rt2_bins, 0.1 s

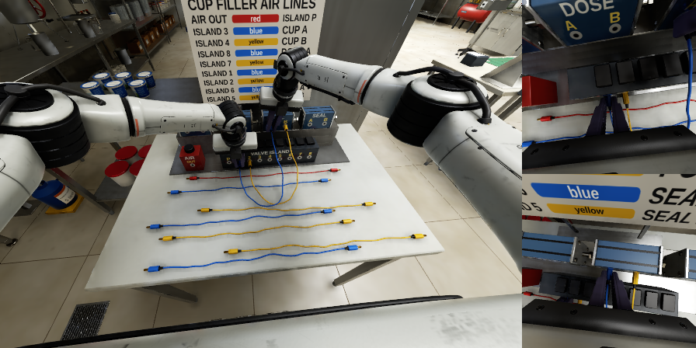R 701 -99 976, 33 12 -94, 0 -99 -13, 13. L 606 32 892, 32 1 -95, 0 -100 -1, 13. Base. Head -5 50. Camera 143 -7 1370, 64 -6 -76, -9 -100 0

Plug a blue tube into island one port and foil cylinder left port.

0 124 128 128 128 128 128 255 124 128 128 128 128 128 255 128 128 128 128 128
